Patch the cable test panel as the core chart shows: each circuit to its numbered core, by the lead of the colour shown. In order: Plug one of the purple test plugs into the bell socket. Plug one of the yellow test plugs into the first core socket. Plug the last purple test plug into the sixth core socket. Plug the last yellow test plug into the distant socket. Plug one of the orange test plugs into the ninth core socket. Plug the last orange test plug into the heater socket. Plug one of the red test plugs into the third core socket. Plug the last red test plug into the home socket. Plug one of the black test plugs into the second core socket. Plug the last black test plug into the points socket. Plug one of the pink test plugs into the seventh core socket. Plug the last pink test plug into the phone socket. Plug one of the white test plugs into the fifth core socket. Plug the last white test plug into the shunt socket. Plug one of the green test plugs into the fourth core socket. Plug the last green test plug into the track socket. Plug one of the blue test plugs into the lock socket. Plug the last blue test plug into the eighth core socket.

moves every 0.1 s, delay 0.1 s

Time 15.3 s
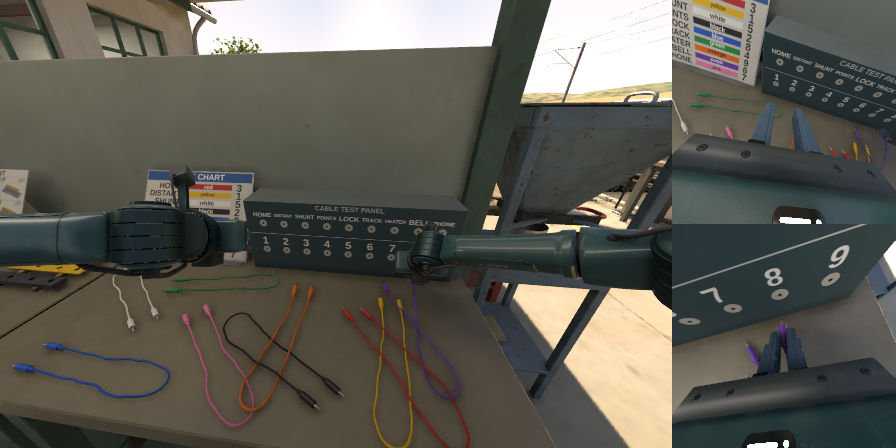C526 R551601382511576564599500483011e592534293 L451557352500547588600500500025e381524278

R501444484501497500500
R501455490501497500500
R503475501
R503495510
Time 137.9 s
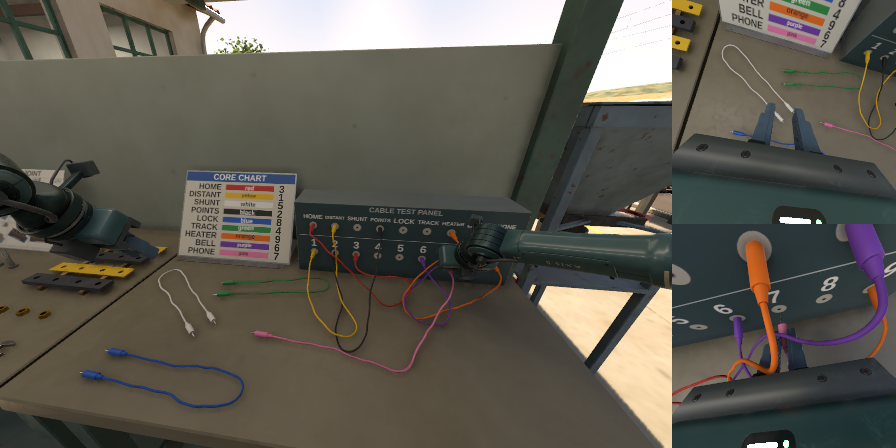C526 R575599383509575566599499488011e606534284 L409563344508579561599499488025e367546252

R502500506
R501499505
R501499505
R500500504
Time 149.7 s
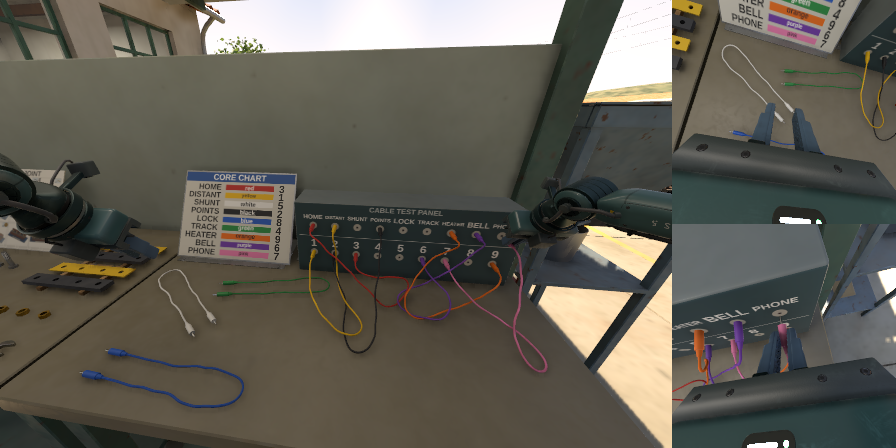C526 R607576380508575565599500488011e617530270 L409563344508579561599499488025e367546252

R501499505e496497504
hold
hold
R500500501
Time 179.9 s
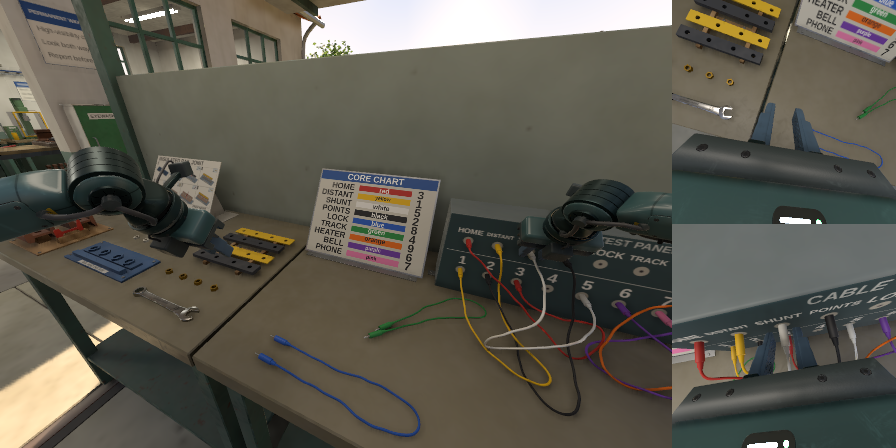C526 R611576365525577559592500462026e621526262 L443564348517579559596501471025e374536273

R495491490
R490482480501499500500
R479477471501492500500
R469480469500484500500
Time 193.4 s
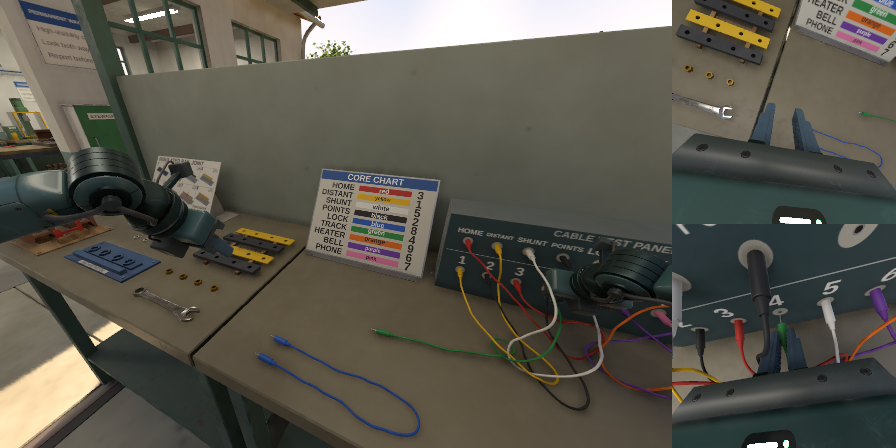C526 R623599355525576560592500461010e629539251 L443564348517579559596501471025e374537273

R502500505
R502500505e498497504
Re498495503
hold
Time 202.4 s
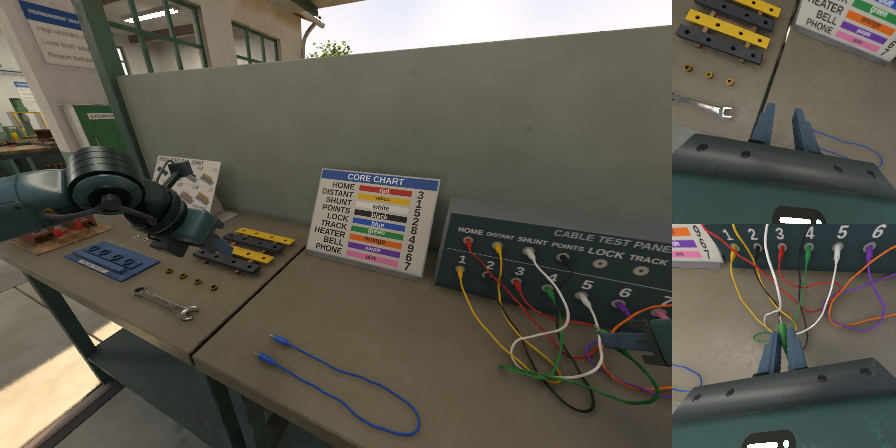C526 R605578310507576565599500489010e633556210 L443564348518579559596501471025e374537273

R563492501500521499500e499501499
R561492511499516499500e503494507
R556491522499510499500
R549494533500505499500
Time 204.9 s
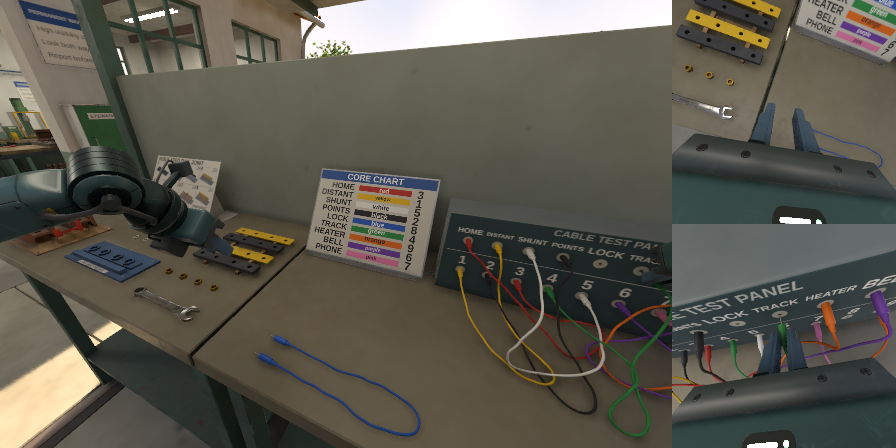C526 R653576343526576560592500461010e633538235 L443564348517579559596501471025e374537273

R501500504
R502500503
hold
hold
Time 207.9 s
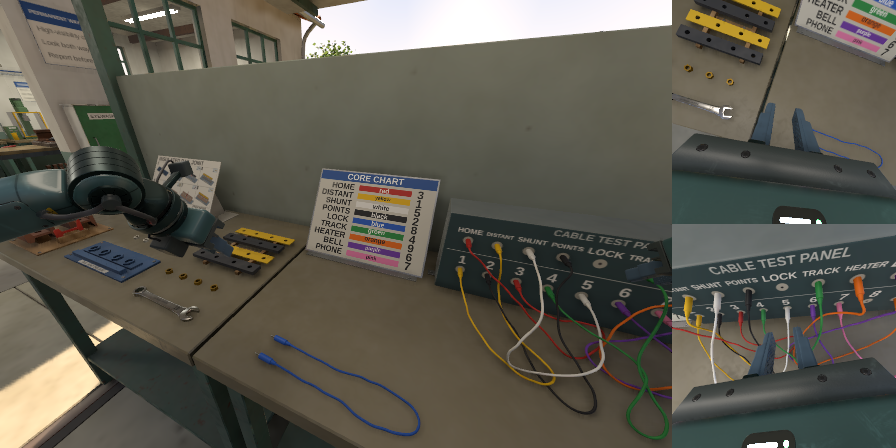C526 R630567333516576563597499477026e634542226 L443564348517579559596501471025e374537273

R435513502500483500500e499493507
R437513502500483500500
R436512502500483500500
R436514501499484500500
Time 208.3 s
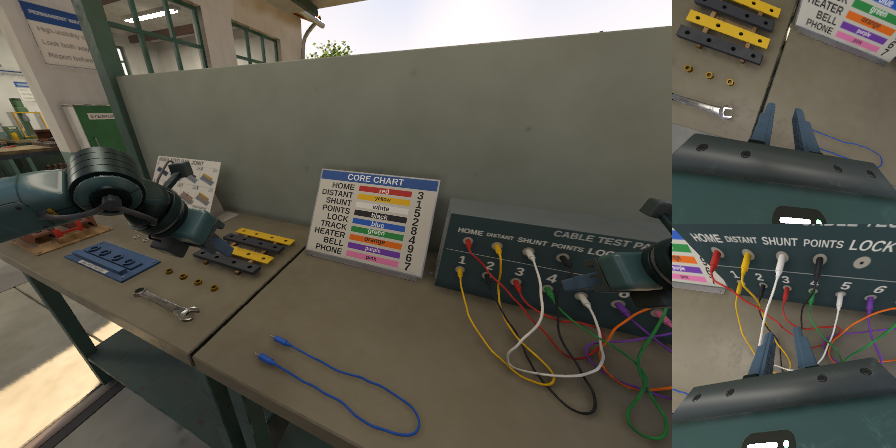C526 R603573334501576565600498501026e634541229 L443564348517579559596501471025e374537273

R436514501500484500500e495486525
R438514501500484501500e494485526
R439513501500483501500e491484530
R438513501500483500500
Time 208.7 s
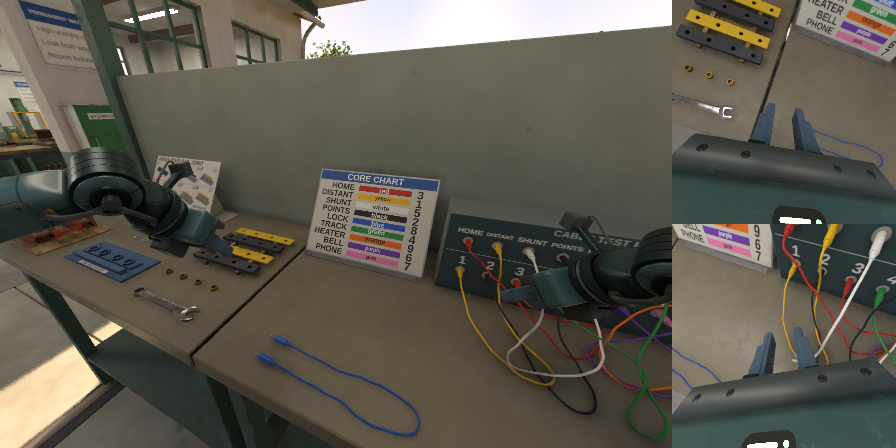C526 R576579334485576563597498524026e632535239 L443564348517579559596501471025e374537273

R437513501500483500500
R437513501500484500500
R437513501500484500500e477488544
R438513501500484500500e473489544
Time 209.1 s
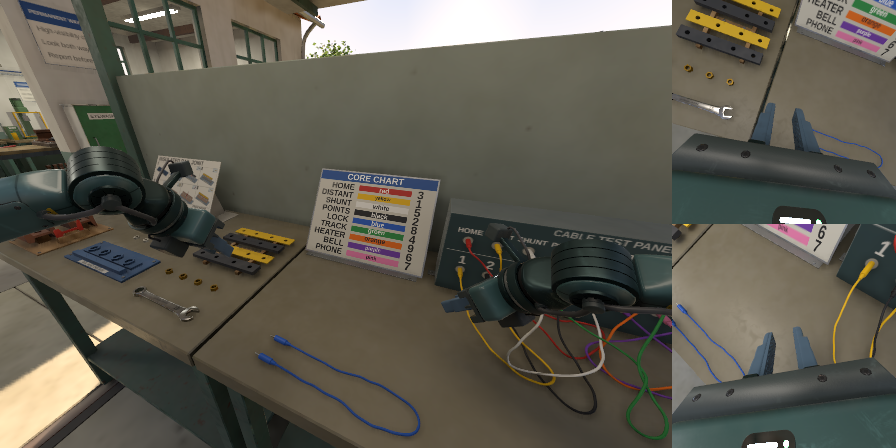C526 R550584334471576558588498547026e626529255 L443564348517579559596501471025e374537273

R438512501500483500500e470493543
R437512501500483500500e467497543
R438513501500484500500e464499541
R437513500500484500500e461501539
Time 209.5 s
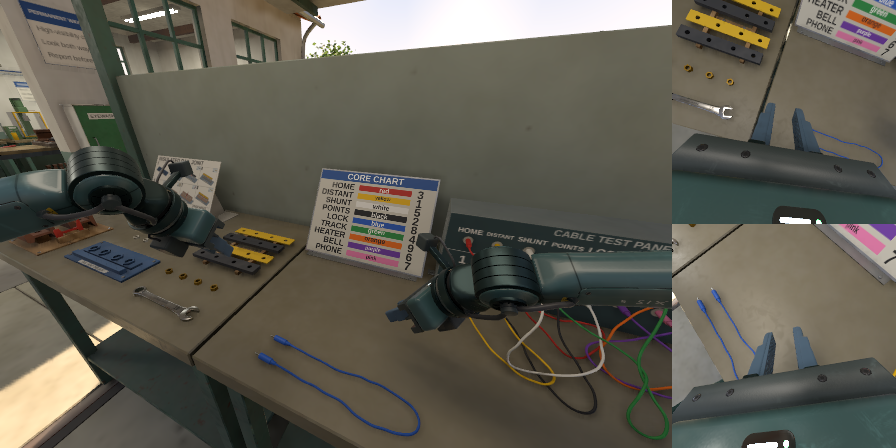C526 R524590334459577549575498566026e613526274 L443564348517579559596501471025e374537273

R438512500500484500500e458504536
R438513501500483501500e456506533
R439514501500484501500
R443517501500485500500
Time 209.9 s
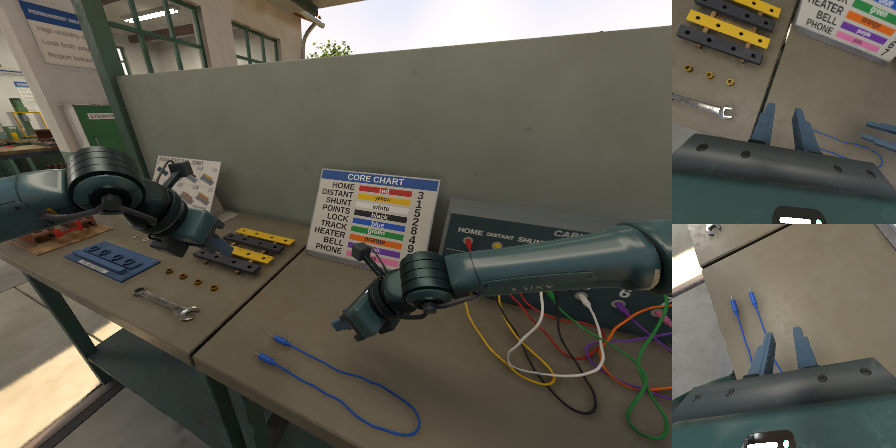C526 R497596334448577537557498582026e596527289 L443564348517579559596501471025e374537273

R455520503500489500500
R467523504500493500500
R481521504e480513509
R492516503501499500500e488509505
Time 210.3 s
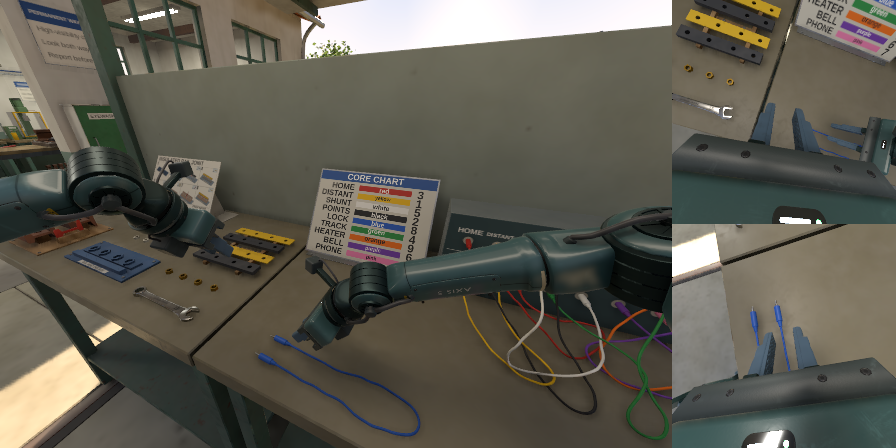C526 R479604335443577529544499590026e579534298 L443564348517579559596501471025e374537273

R498509502e495504502
Re501502500
R501500501
hold
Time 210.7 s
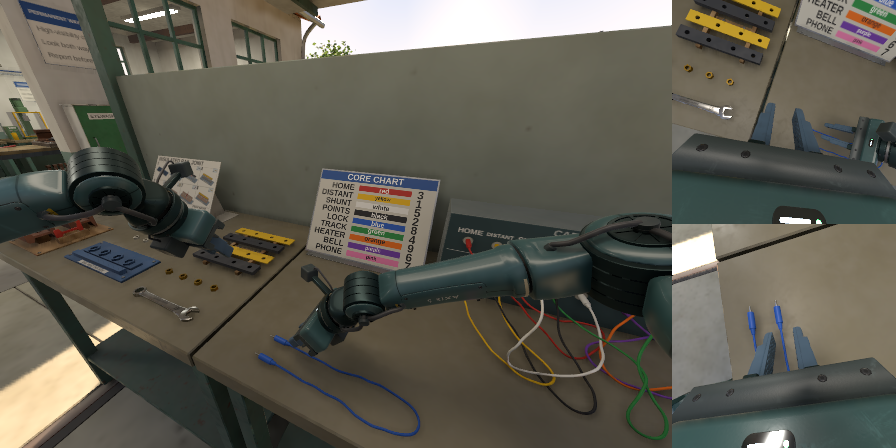C526 R478608335443577530544498590026e576537300 L443564348517579559596501471025e374537273

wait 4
R501500500
hold
hold
hold
R493502502499500501500
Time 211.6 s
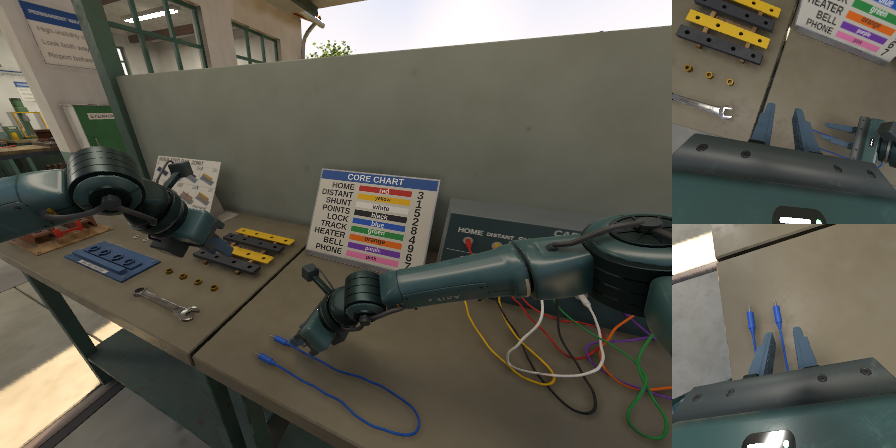C526 R479608335443577530544498590026e577537299 L443564348517579559596501471025e374537273

R486505504498499501500
R480508506
R480509506
R483511505
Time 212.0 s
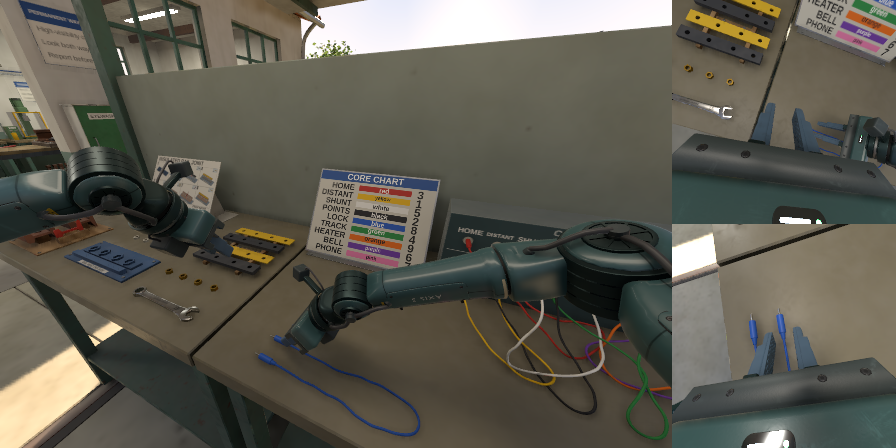C526 R473610337442577528544500590026e572539301 L443564348517579559596501471025e374537273

R488513503
R493513502
R496511501
R498506501
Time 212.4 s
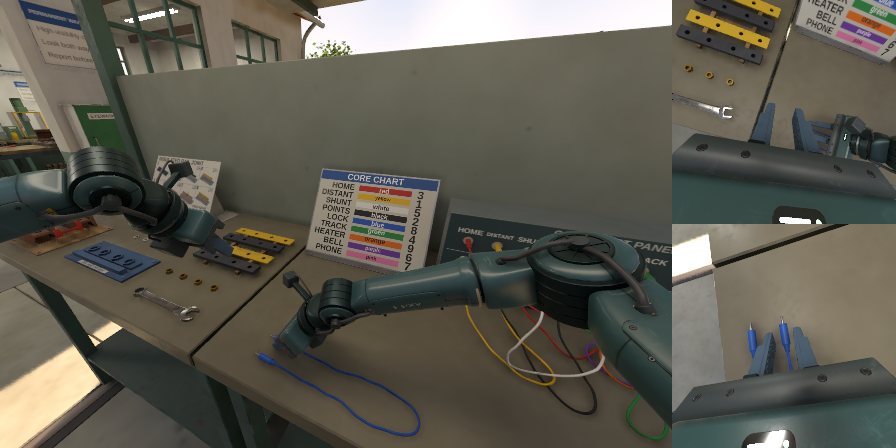C526 R468615338442577528544500590026e566543302 L443564348517579559596501471025e374537273

hold
R500501500
R500501500500500500474
hold
hold
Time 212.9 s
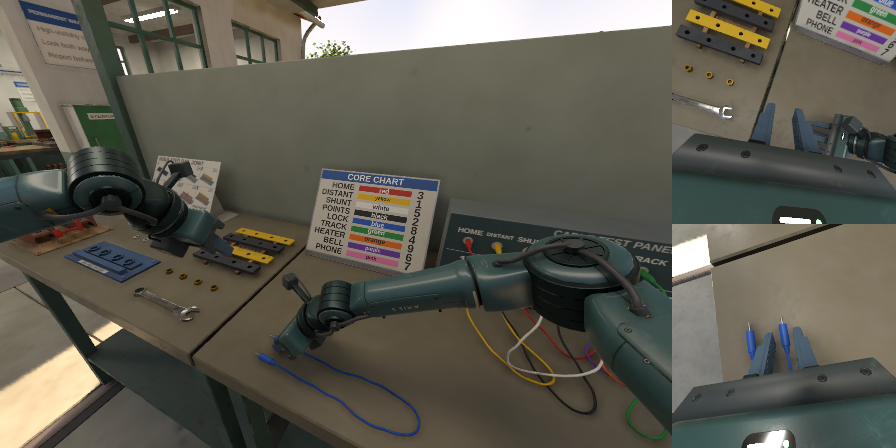C526 R468616338442577528544500590025e566544302 L443564348517579559596501471025e374537273

R501501501500500500500
hold
hold
hold
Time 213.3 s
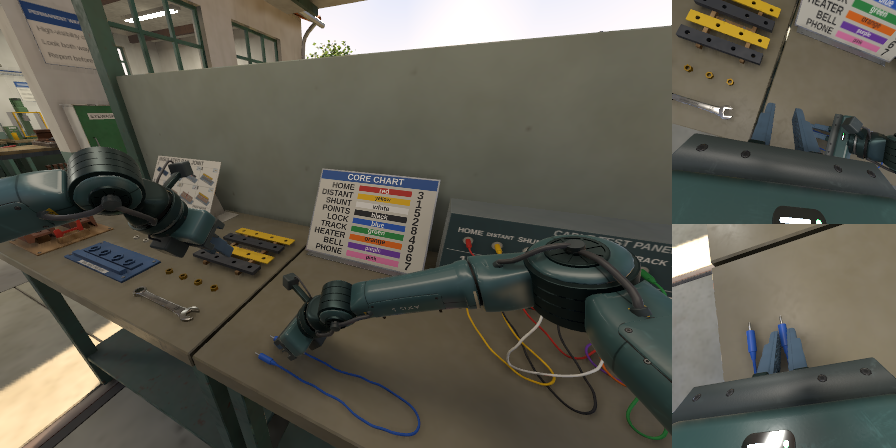C526 R468616338442576528543500590011e566545302 L443564348517579559596501471025e374537273

hold
R501491500e501490499 L486498499499498500500
R504480500500501500500 L470496498499495499500
R516468496500506500500 L454494496499493499500
R531464492500511500500 L447493494499492500500
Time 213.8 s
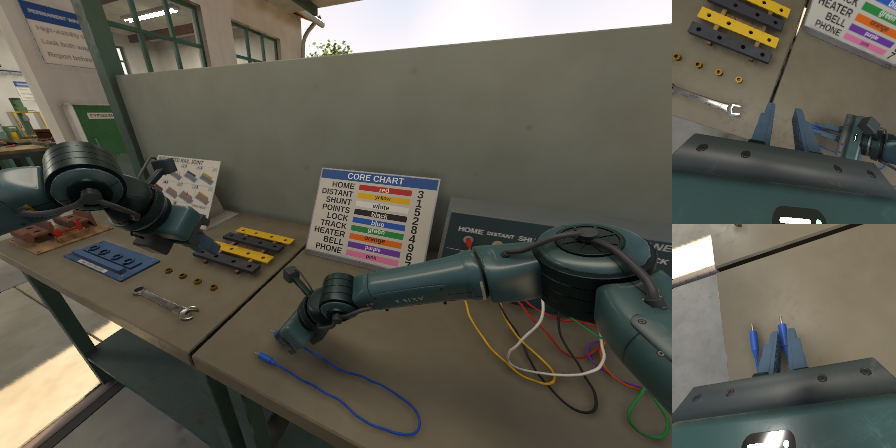C526 R469610338442577529545500589011e567541302 L435562348515579559597500475025e373538269

R544466490501514500500 L448493495499492501500
R550472488500516500500 L456494496499493501500
R555478487500517500500e547484479 L466496497499494500500
R558481486500518500500e548486475 L476497498499496500500
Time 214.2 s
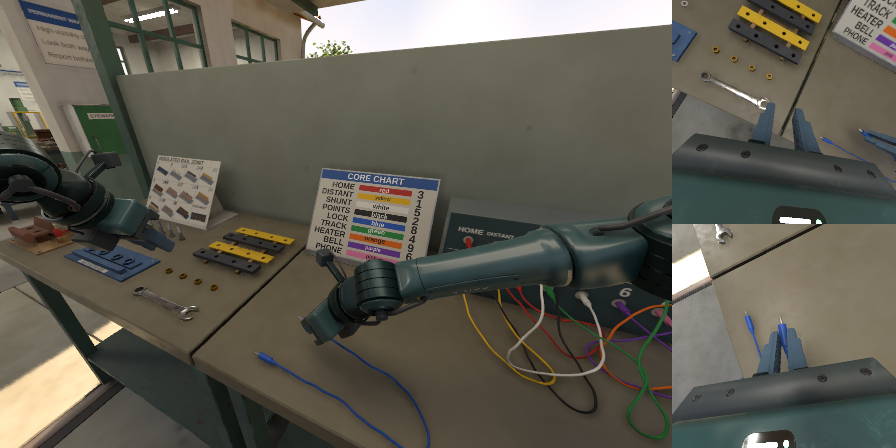C526 R488597334450576540562500578011e582530296 L415560346509580559599500486025e368543258

R559485486500518500500e546490472 L488499499
R560488487500518500500e545494469
R560489487500517500500e544496465
R561489486500517500500e542498461
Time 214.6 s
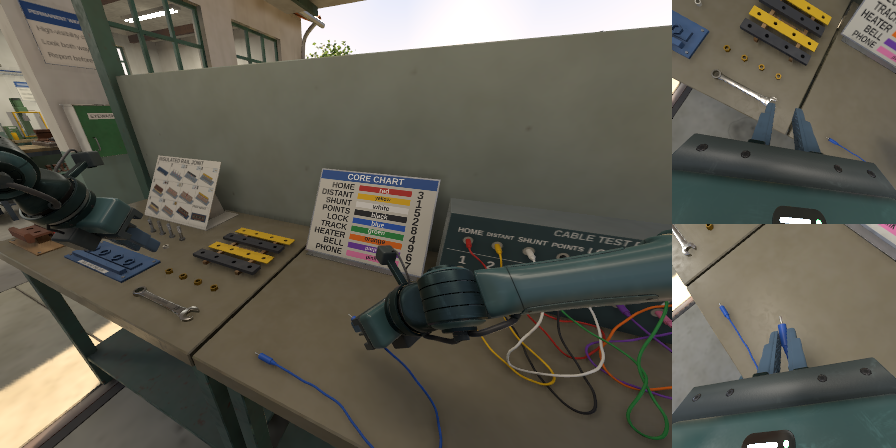C526 R512591328461576552580500560011e601527285 L410560345507581558599500488025e367544255

R560491486500518500500e540501458
R560492487500518500500e535504456
R561492487500517499500e535508451
R561492487499517499500e533511448
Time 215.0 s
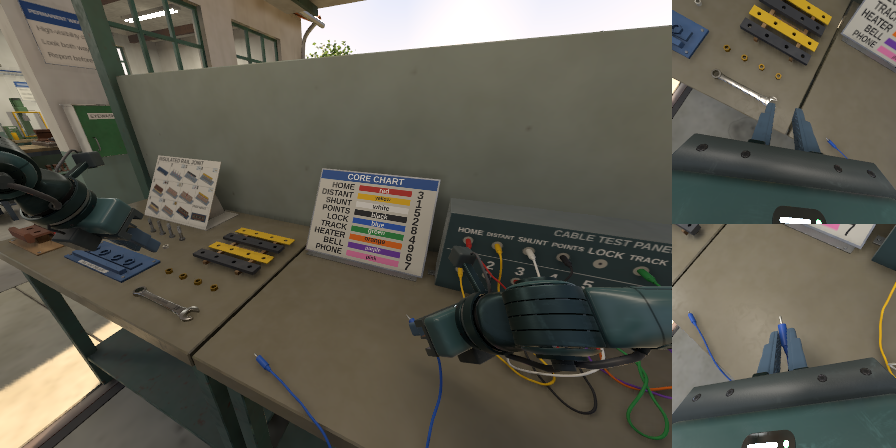C526 R537587323475575561592500539011e618527268 L410560345507581558599500488025e367544255

R562492487499518500500e529517445
R561492488500518500500e523519445
R561492488500517499500
R561492488500517499500
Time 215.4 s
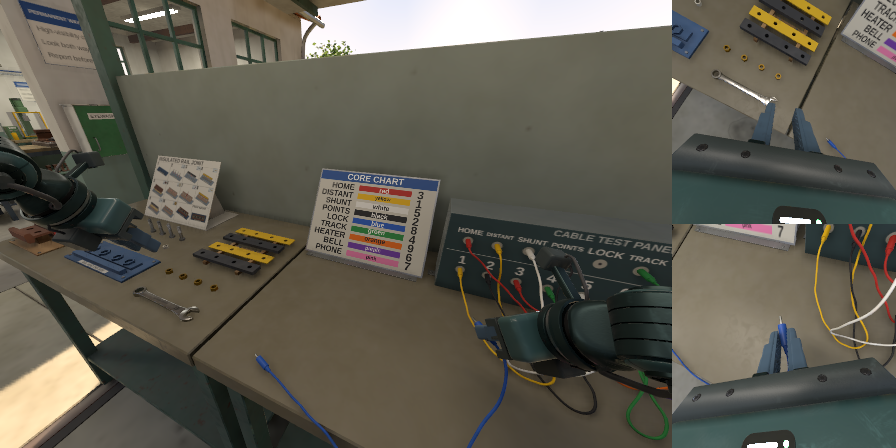C526 R563583318490575565599500514011e631533245 L410560345507581558599500488025e367544255

R562492489500518500500
R562491491500518500500
R562491493499518499500
R562491495499517499500
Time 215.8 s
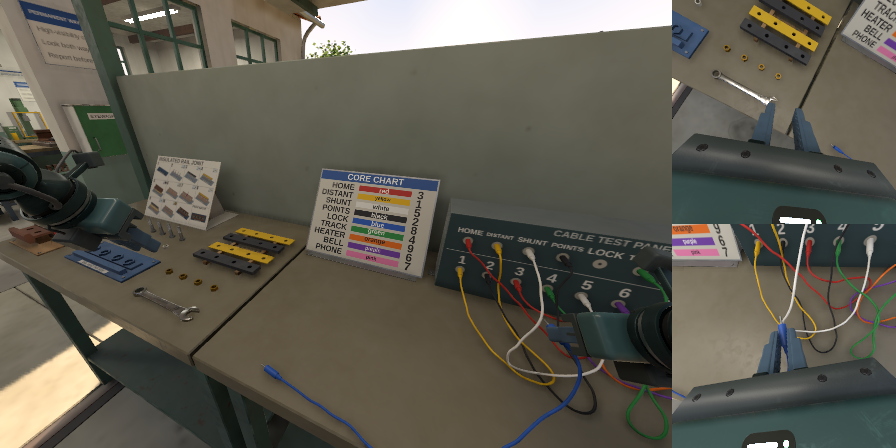C526 R588579314507575566599500490011e634545224 L410560345507581558599500488025e367544255

R561491499500517500500
R560491504500516500500
R556490515500512499500
R550490527500508499500
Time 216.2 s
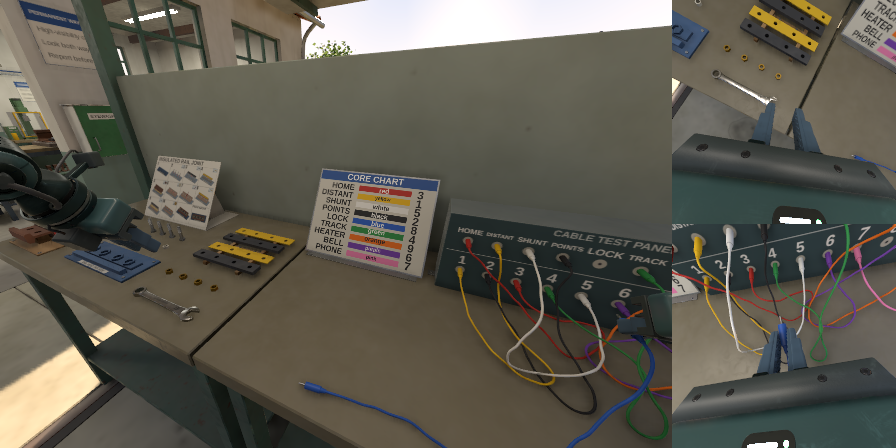C526 R614575315522576562594500467011e634551215 L410560345507581558599500488025e367544256

R541493540500505499500
R533497548
R524502546e499478534
R518506539e498482528
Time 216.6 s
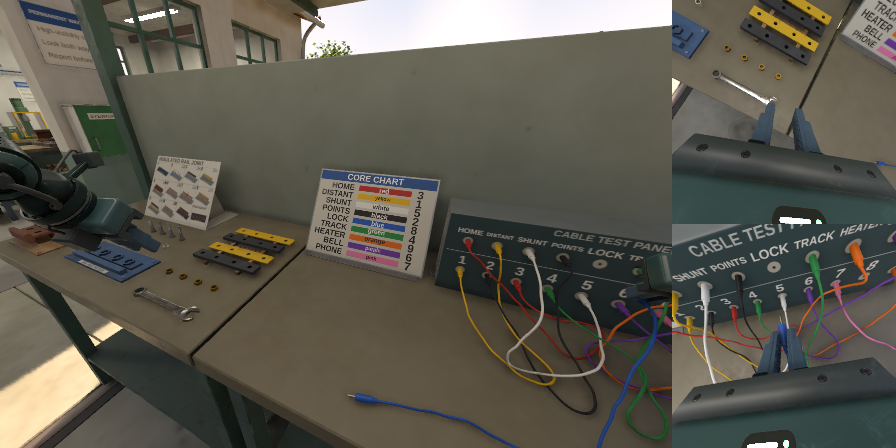C526 R630573331526576560592499461011e634545224 L410560345507581558599500488025e367544255

R512505529e497485523
R508505520
R503502510
hold
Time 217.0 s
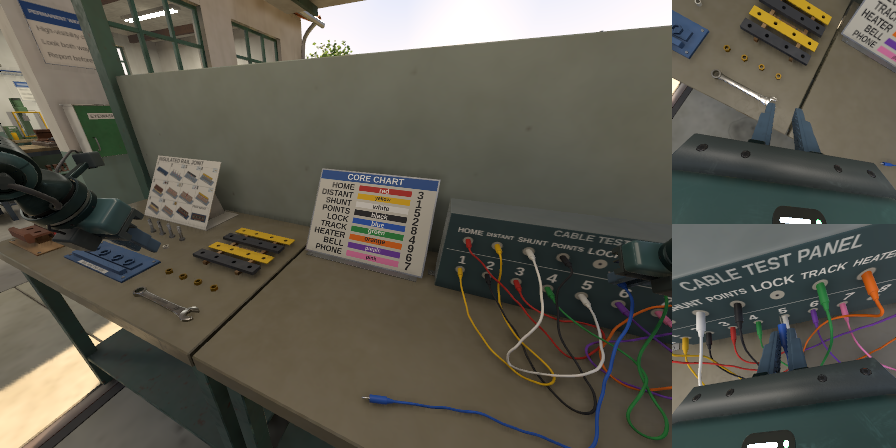C526 R635575342526575560592499461011e634539234 L410560345507581558599500488025e368544255

hold
hold
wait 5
R502501504
R505501509
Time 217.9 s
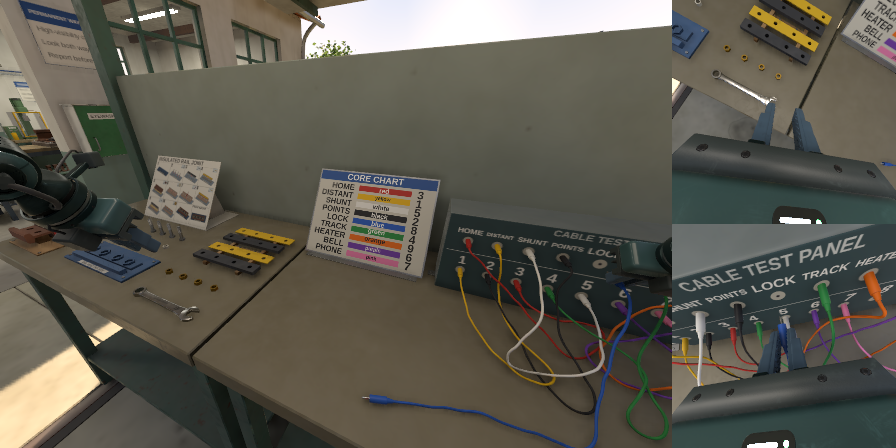C526 R635576342526575561592499461011e633539235 L410560345507581558599500488025e367544255

R507501512
R506500512
R505500509
R503500507501500500500
